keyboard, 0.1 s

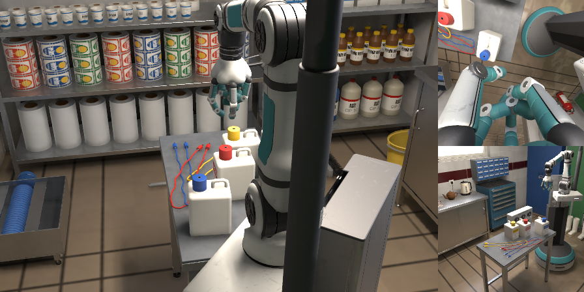R 29 589 1235, 0 100 0, -50 0 -86, 36, tips 0 -26 147, -14 4 117, 15 21 146, -15 21 146, 20 7 91. Base. Camera 1071, 0 49 87, 100 1 0

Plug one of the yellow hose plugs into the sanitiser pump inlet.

B 8 5 -1.1
